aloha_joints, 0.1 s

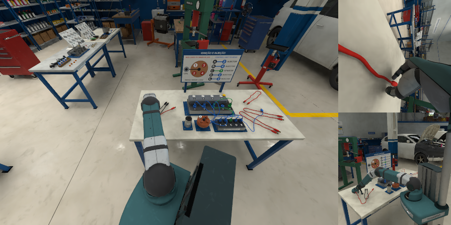R joints 54 77 55 -5 -55, 509 -654 817, -15 -63 -76, 97 -23 0, 14, tips 15 27 124, 15 67 125, 6 43 70. Torso joints 673. Base. Head -65 46. Camera -26 100 1626, 29 -62 -72, -90 -43 0
[0.945, 1.347, 0.958, -0.081, -0.957, 0.14, 0.015, 0.027, 0.124, 0.015, 0.067, 0.125, 0.006, 0.043, 0.070, 0.673, 0.000, 0.000, 0.000, -1.130, 0.810]

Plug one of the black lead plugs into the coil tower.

[0.943, 1.293, 1.004, -0.072, -0.956, 0.14, 0.015, 0.026, 0.124, 0.015, 0.067, 0.125, 0.006, 0.043, 0.072, 0.673, 0.000, 0.000, 0.000, -1.131, 0.810]
